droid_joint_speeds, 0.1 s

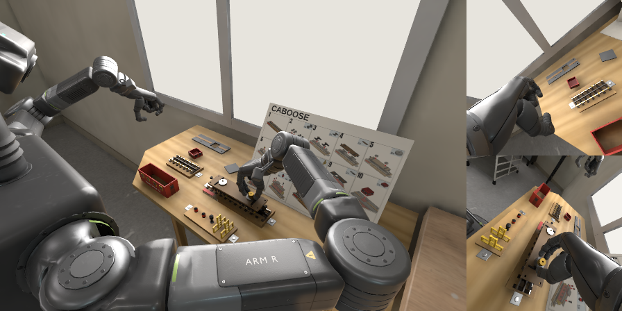R joints 91 48 -89 98 113 -61 -46, 461 -130 76, 0 -1 -100, 2 100 -1, 22, tips 14 28 124, 24 65 125, 6 65 126, -10 40 66, -21 39 59. L joints 77 72 -50 120 72 -86 43, 449 326 198, 0 0 -100, -100 0 0, 23, tips 17 -20 106, 17 -74 107, 6 -44 74, -10 -40 66, -21 -39 59. Torso joints 263. Base. Camera 26 -451 586, 62 55 -56, 65 -76 -3

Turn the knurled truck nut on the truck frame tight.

[-0.09, -0.67, 0.20, -0.96, 0.38, -1.45, -1.98, 0.78, 0.000, 0.000, 0.000, 0.000, 0.000, 0.000, 0.000, 0.000, 0.000, 0.000, 0.000, 0.000, 0.000, 0.000, 0.000, 0.00, 0.00, 0.00, 0.00, 0.00, 0.00, 0.00, 0.75, 0.000, 0.000, 0.000, 0.000, 0.000, 0.000, 0.000, 0.000, 0.000, 0.000, 0.000, 0.000, 0.000, 0.000, 0.000, 0.000, 0.000, 0.000, 0.00]
